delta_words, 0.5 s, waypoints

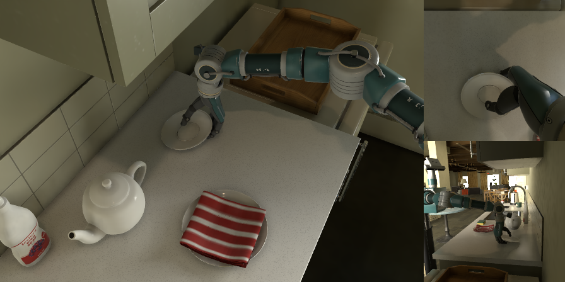R -59 839 768, -64 75 -19, 72 67 21, 41, tips 15 18 125, 21 75 125, 4 73 125, -12 76 121, -28 77 109. Camera 869, -1 76 65, 100 1 0

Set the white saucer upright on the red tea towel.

R right 27 away 9 tipaway 0 open 3t500500500i500500500m499506501l500500500
